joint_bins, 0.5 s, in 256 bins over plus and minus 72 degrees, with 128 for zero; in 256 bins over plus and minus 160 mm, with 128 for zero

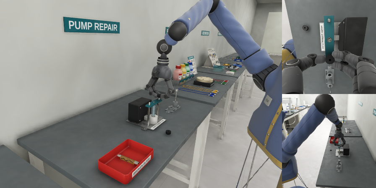R joints 142 21 -132 113 -54 36 -151, 690 -85 957, 2 0 -100, 84 -55 2, 14, tips 0 -20 157, 15 17 159, -15 16 159. Torso joints 465. Camera 715 891 1289, 7 -95 -31, -99 -9 4

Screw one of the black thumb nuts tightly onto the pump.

127 128 128 128 129 127 127 1 128 128 128 128 128 128 128 128 128 128
